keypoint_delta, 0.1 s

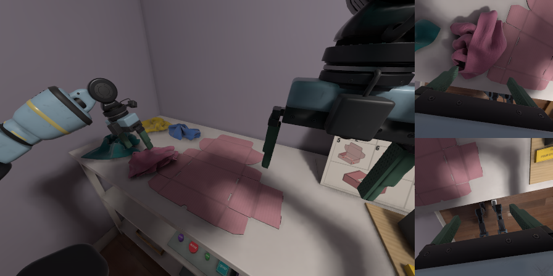R 150 141 149, 0 100 0, 87 0 -49, 110. L -261 283 442, 26 96 5, 89 -22 -40, 110. Base. Head 29 30. Camera 411, 0 49 87, 100 0 0

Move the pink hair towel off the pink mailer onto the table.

R500499500499500500500500500 L526501516485513503485495511 B500500500
